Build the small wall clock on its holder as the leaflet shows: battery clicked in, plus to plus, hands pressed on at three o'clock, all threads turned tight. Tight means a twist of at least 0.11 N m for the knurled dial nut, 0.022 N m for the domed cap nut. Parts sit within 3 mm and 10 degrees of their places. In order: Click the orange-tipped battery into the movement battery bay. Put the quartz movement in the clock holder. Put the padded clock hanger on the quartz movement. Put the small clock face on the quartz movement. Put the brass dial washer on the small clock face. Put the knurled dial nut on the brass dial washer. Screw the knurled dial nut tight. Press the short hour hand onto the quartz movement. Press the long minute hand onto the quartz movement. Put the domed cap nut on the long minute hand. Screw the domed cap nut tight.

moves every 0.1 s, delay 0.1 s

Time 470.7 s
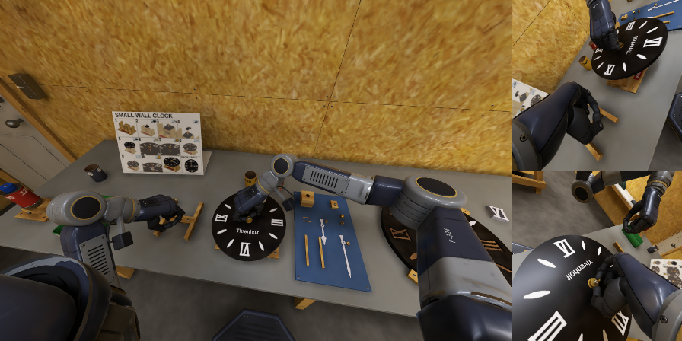C544 R495631324498600500404498470004t514534607i519560608m506545570r490542562l478541556e588573300 L438622313500600500432500426000t517460606i520449608m506456568r490459560l478460555e424631250

Rt503497499i499505500
Rt502497499
Rt498498500i502504500
Rt493500500i507500500
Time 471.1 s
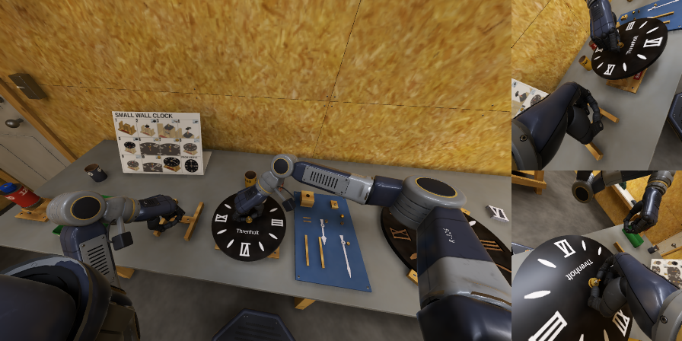C544 R495632324498600499405498470008t518531606i518563608m506545570r490542562l478541556e588573300 L438622313500600500432500426000t517460606i520449608m506456568r490459560l478460555e424631250

Rt488502501i510497500
Rt489503500i509496500
Rt494504500i504494499
Rt501507499i498493498
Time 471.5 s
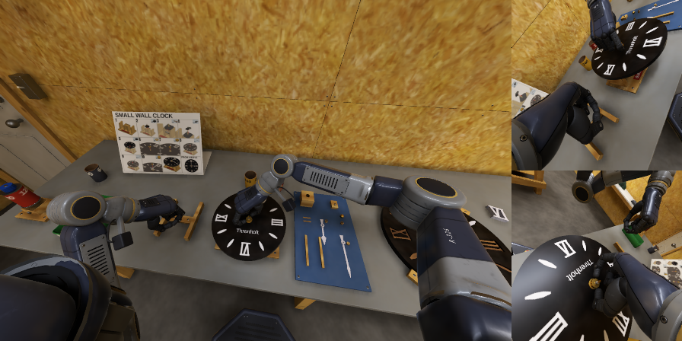C544 R495632324498600499405498470007t507532607i528562608m506545570r490542562l478541556e588573300 L438622313500600500432500426000t517460606i520449608m506456568r490459560l478460555e424631250

Rt506509498i495491497
Rt507507498i495492497
Rt506504499i496494498
Rt506504498
